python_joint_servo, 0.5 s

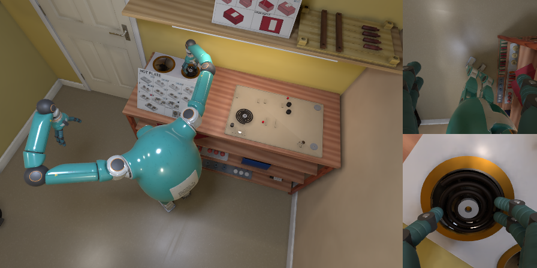R joints 91 82 -100 55 -64 77 86, 487 -591 961, 2 1 -100, 15 99 1, 70, tips 0 -46 145, 12 41 146, -12 41 147. L joints 112 91 -70 108 -61 108 -14, 357 321 1197, 0 0 -100, 47 -88 0, 126, tips 0 75 145, 12 -74 147, -12 -74 147. Torso joints 482. Base. Camera -512 188 2313, 34 -32 -89, -64 -77 3
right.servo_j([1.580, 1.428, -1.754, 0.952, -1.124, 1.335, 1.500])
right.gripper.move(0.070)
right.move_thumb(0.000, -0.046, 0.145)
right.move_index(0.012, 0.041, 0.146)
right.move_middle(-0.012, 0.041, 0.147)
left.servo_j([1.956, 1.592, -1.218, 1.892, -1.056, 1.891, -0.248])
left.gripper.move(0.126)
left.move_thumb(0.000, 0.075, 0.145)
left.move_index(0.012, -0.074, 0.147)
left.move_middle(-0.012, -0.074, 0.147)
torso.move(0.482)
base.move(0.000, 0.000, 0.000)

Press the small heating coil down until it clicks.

right.servo_j([1.541, 1.410, -1.751, 0.934, -1.110, 1.300, 1.487])
right.gripper.move(0.051)
right.move_thumb(0.000, -0.040, 0.146)
right.move_index(0.012, 0.040, 0.147)
right.move_middle(-0.012, 0.039, 0.146)
left.servo_j([1.965, 1.582, -1.215, 1.885, -1.056, 1.897, -0.240])
torso.move(0.480)
